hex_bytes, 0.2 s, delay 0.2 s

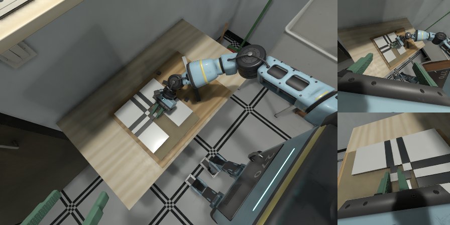R -81 767 252, -53 64 -56, -73 0 68, 21. L -192 350 -65, 16 67 73, 97 -25 1, 110. Base. Camera 806, -1 95 32, 100 1 0

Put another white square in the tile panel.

7F480D807800800800ACC800800800800800800000800800800
